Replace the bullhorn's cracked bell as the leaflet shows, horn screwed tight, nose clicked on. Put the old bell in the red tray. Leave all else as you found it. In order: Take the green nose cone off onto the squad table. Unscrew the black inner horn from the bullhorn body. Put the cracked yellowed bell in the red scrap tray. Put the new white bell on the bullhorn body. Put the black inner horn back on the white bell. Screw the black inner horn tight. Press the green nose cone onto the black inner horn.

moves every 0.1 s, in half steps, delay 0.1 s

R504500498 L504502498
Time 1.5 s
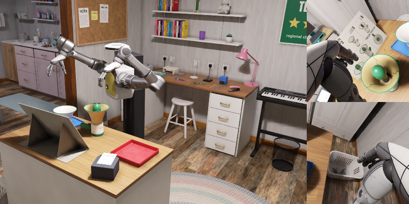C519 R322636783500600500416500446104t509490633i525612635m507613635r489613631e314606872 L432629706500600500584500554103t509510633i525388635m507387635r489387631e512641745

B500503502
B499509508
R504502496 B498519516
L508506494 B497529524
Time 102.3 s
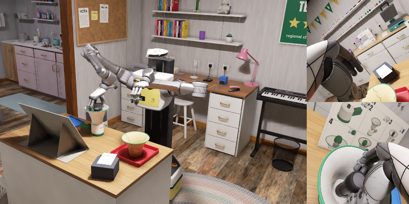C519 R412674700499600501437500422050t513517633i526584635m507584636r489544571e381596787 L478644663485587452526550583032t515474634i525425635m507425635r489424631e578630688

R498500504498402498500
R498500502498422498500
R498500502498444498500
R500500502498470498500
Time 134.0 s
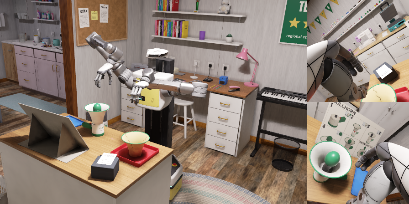C519 R420639731500600500425500434076t511505634i525596635m507597635r489544571e388576817 L478644663485587452526550583032t515474634i525425635m507425635r489424631e578630688

done
